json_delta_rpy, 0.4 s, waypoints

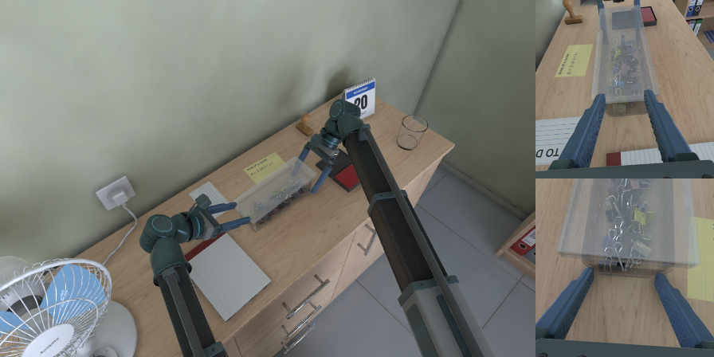R 710 -417 17, 0 58 -81, 100 0 0, 78. L 710 -172 86, 0 -85 -53, -100 0 0, 49. Camera 275 67 858, 48 -38 -79, -64 -77 -2

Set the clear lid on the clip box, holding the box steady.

{"right": {"position": {"x": 0.2, "y": 0.3, "z": -0.2}, "rotation": {"roll": 0.1, "pitch": -0.1, "yaw": 0.0}, "grip": 0.89}, "left": {"position": {"x": -0.4, "y": 0.0, "z": -5.8}, "rotation": {"roll": 1.6, "pitch": -0.1, "yaw": 0.3}, "grip": 0.49}}
